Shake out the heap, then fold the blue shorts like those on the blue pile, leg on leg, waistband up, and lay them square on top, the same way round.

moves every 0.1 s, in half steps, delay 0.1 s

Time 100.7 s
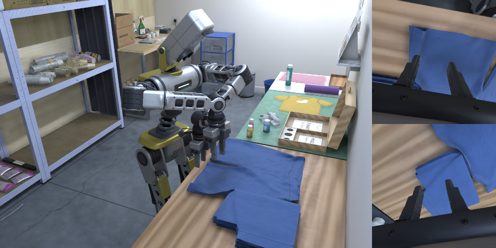C526 R526660515506600494567501575040e453594504 L507696550500600501548499588048e555608593

L462554454497492501500e464580474
L466548462499492502500e471580487
L472538468500494500500e469572490
L485522483e482542496
L495508494
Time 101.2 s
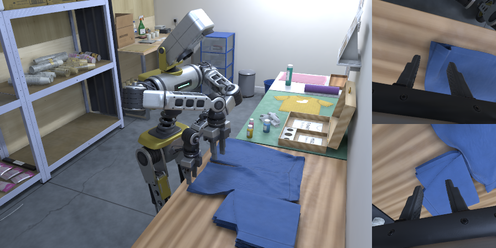C526 R526660515506600494567501575040e453594504 L499707541500600501543499590048e546627589

hold
hold
L505510504
L510522507503500499500e505522506
L510530507e502540507
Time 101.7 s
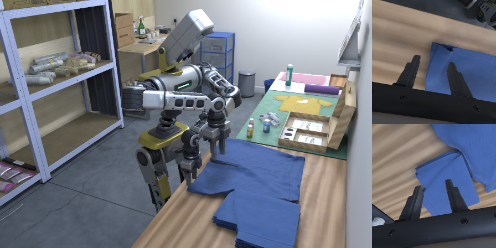C526 R526660515506600494567501575040e453594504 L500710541501600501543499590048e547629589

L509534505503500499500e499542508
L507536504505500497500e493544508
L503536503
L501532503
L500526500
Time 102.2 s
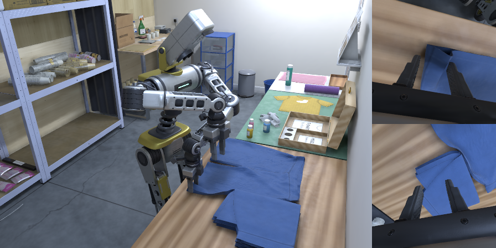C526 R526660515506600494567501575040e453594504 L501719542502600504543496590048e545639591

L500514500e495516503
hold
L500500500
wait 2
L500502500
hold
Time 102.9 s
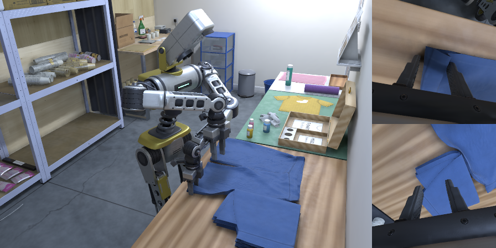C526 R526660515506600494567501575040e453594504 L501721542502600504543496590048e545642591

L500502500
L499502502
L499502502
L500502500
hold
L500502500
hold
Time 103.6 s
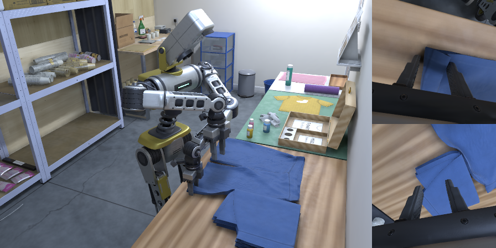C526 R526660515506600494567501575040e453594504 L501722542502600504543496590048e545642592

hold
L500500500503500499460
L500500500502500501460
L500500500500500500460
L500502500498500499492
L500504500500500500495
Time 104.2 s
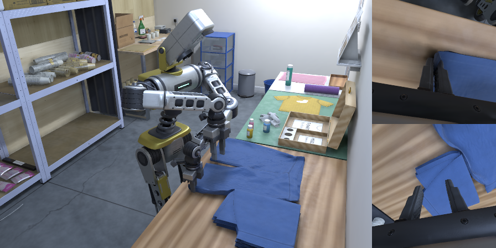C526 R526660515506600494567501575040e453594504 L501722542502600504543495590005e544642591

L500504500
hold
L500506500
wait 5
L500504500
hold
hold
L500506500
hold
hold
R516502495499498497506 L503490505497500501500
R535506490499496496500 L505476510
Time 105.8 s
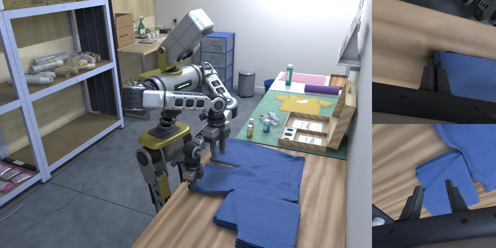C526 R527660514507600493566500575040e454594504 L501721543502600504543496590003e545642592

R543508489498494493500 L507466511497500501500
R545510489498494493500 L508462513497500501500
R549510490498494493500 L510460516495500503500
R554512490499494491500 L510462520
R555514492497494491500 L513464525497500501500
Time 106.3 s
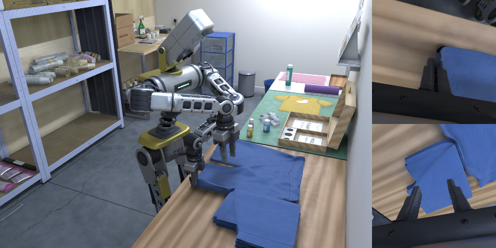C526 R541663512514599493562497579046e463597505 L504711547500600500543500590003e554636594

R554516496497492491500 L516466528
R555516499496492492500 L521466534e538470518
R556518501495492494500 L523468541
R555522505495492494500 L525470546
R556524507494492494500 L527474546
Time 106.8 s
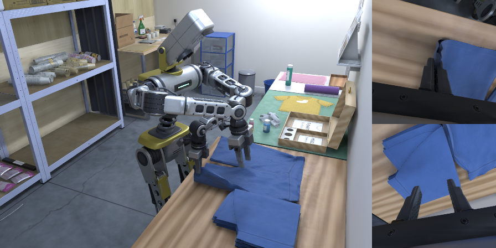C526 R554667511520598491556496583046e474601508 L509702556500600499543501590003e565629600

R558526510494492494500 L527478546
R557526514495492494500 L527484548
R553526517495492494500 L525488548
R550528520495492496500e544516527 L525490546
R550528522495494496500e543512530 L524492543
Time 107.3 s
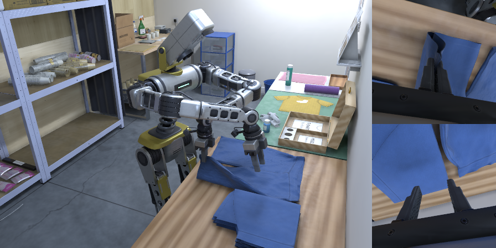C526 R570675515526596488549498587046e487606515 L516697569500600499543501590003e575626610

R547528523495494494500e540520527 L523494541
R541526523497494495500e533524523 L521496538
R537526522497494497500e529518526 L520496536
R535524524497494497500e528518526 L519498533
R529520522497496497500 L516498528
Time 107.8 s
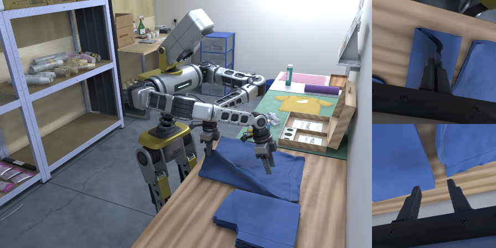C526 R582682521529595486544500590046e497612522 L522696580500600500543501590003e582624619

R515510511 L508498515
L503500505
R501500498
hold
hold
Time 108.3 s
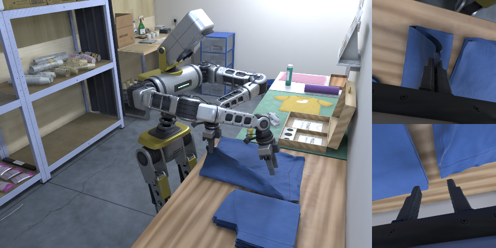C526 R585684524531594485543500590046e499613524 L524695583500600500543500590003e583624621

hold
R498500499 L498500499
B500500502
R497500497 B500500503
R497500497 L498500499 B500500504
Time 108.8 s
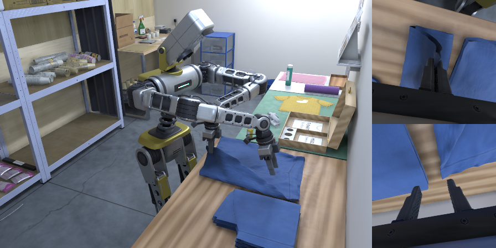C526 R585684524531594485542500591046e499613524 L524696583500600500542500591003e583624622

R495500494 L499500497 B500500506
R494500492500502500500 L497500495500502500500 B500500507
R492500491 B500500508
R490500491500502500500 L495500496500502500500 B500500509
R489500488500504500500 L495500494500504500500 B500500510
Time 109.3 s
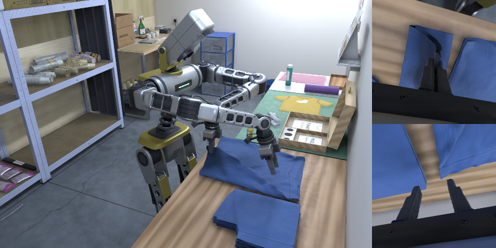C526 R586684525531594486541500591046e500613523 L524696584500600500541500591003e582624623

R488500486500504500500 L496500492500504500500 B500500511
R486500485500504500500 L494500492500504500500 B500500513
R485500483500504500500 L492500493500504500500e493494487 B500500514
R483500480500506500500 L492500491500504500500 B500500515
R481500479500506500500 L493500489500506500500 B500500515
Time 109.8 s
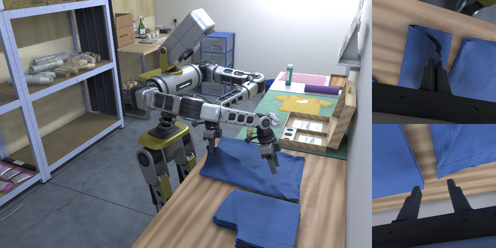C526 R587684526531594486541500591046e502611521 L525696584500600500540500591003e581623626

R480500477500506500500 L493500489500506500500 B500500516
R479500474500506500500 L491500489500506500500 B500500517
R477500474500506500500 L491500489500506500500 B500500519
R477500474500506500500 L491500489498506499500 B500500520
R476500471500508500500 L490500486498508499500 B500500520
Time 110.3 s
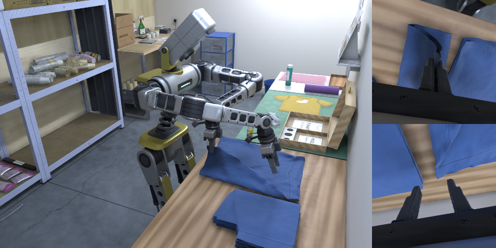C526 R587684527532594486540500592046e504610518 L525696584500600500540500592003e579624630

R474500469500508500500 L488500486500508500500 B500500520
R472500468500508500500 L488498486500508500500 B500500521
R472500468500508500500 L488498484500508500500 B500500522
R470500468500508500500 L488500484500508500500 B500500522
R469500465500508500500 L488500484499508502500 B500500523
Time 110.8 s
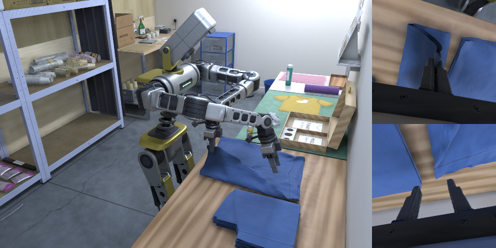C526 R588684528532594487539500592046e506609514 L525696585500600500539500592003e576624634

R469500465499510502500 L488500484499508502500 B500500523
R469500465499510502500 L488500484500508500500 B500500524
R470500463500508500500 L486500485500510500500 B500500524
R468500463500508500500 L486500483500510500500 B500500524
R468500463500510500500e473488481 L487500481500508500500 B500500524
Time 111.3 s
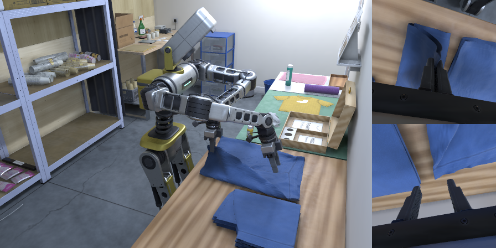C526 R588684528532594487539500592046e508607511 L526696585500600500539500592003e572625638

R468500463500510500500 L486500483500510500500 B500500525
R466500462500510500500 L486500483498510499500 B500500525
R467500460500510500500 L486500483498510499500 B500500524
R467500460500510500500 L487500481500510500500 B500500524
R467500460500510500500 L485500481500510500500 B500500524
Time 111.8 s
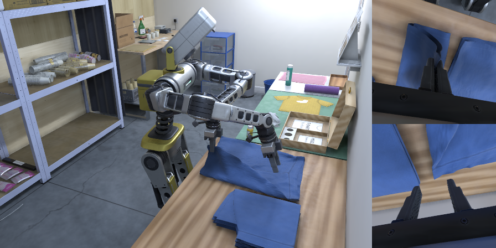C526 R589684528532594487539500592046e510605508 L526696585500600499539501592003e568626642

R466500462499510502500 L485500483500508500500e490494478 B500500524
R468500463499510502500 L486498483500508500500 B500500523
R468500463500510500500 L488498484500510500500 B500500523
R468500463500508500500 L489500482500510500500 B500500523
R470500463500508500500 L486500483500508500500 B500500522
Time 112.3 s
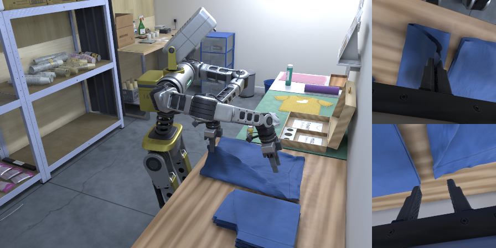C526 R588684528532594486539500592046e511605505 L526696585500600500539500592003e563625645

R469500465500510500500 L486500483500508500500 B500500521
R469500465500510500500 L486500483500508500500 B500500521
R471500466500508500500 L488500486500508500500 B500500521
R472500468500508500500e469496484 L488500486500508500500 B500500520
R472500468500508500500 L488500484500508500500 B500500519
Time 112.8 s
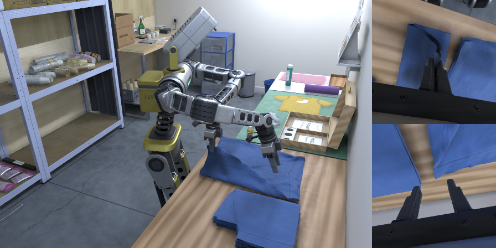C526 R588684528532594487539500592046e512606503 L525696585500600500539500592003e559626647

R472500468500508500500 L488500484498508499500 B500500518
R472502468499508502500 L490500486498508499500 B500500517
R476500471500508500500 L491500489500508500500 B500500516
R477500472500506500500 L491500489500506500500 B500500515
R477500474500506500500 L492498487500506500500 B500500514
